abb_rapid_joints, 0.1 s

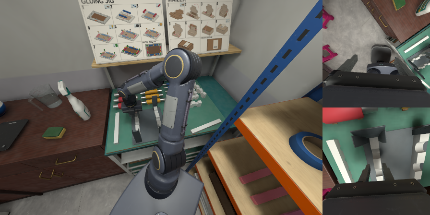R joints 34 12 23 113 -31 55 55, 375 -328 76, 0 -1 -100, -75 -66 1, 35. L joints -27 25 0 49 -19 114 20, 457 146 392, 0 0 -100, 0 -100 0, 110. Torso joints 477. Base. Head -58 49. Camera 13 -67 638, 35 -56 -75, -85 -53 0
T_ROB_R: MoveAbsJ [33.5,11.8,22.9,113.3,-30.7,55.5,55.1], vmax, fine, tool0;
T_ROB_R: g_MoveTo 35.1;
T_ROB_L: MoveAbsJ [-27.2,25.3,-0.4,48.6,-19.4,114.2,20.1], vmax, fine, tool0;
T_ROB_L: g_MoveTo 110.0;
Set_torso [477.4];
Set_base [0.0,0.0,0.0];
Set_head [-57.9,48.9];

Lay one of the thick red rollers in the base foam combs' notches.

T_ROB_R: MoveAbsJ [30.1,13.4,21.8,110.3,-32.7,58.2,65.7], vmax, fine, tool0;
T_ROB_R: g_MoveTo 56.1;
Set_base [0.0,0.1,0.0];
Set_head [-57.8,48.8];
